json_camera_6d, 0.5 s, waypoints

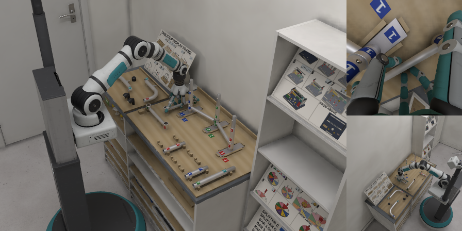R 36 -69 2488, 0 80 60, -51 -51 69, 32, tips 0 -24 147, 112 -36 130, 13 18 147, -15 21 147, -112 -36 129. Base. Camera 1488, 1 -80 -60
{"arm": {"position": [0.036, -0.069, 2.488], "rotation": [-0.857, 0.309, -0.412, -0.515, -0.515, 0.686], "gripper": 0.032, "thumb": [0.000, -0.024, 0.147], "index": [0.112, -0.036, 0.130], "middle": [0.013, 0.018, 0.147], "ring": [-0.015, 0.021, 0.147], "little": [-0.112, -0.036, 0.129]}, "base": [0.000, 0.000, 0.000]}

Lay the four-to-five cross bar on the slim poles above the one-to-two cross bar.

{"arm": {"position": [0.036, -0.068, 2.488], "rotation": [-0.858, 0.309, -0.411, -0.514, -0.515, 0.686], "gripper": 0.015, "thumb": [0.000, -0.017, 0.146], "index": [0.113, -0.037, 0.129], "middle": [0.009, 0.012, 0.147], "ring": [-0.010, 0.013, 0.147], "little": [-0.112, -0.037, 0.129]}, "base": [0.000, 0.000, 0.000]}
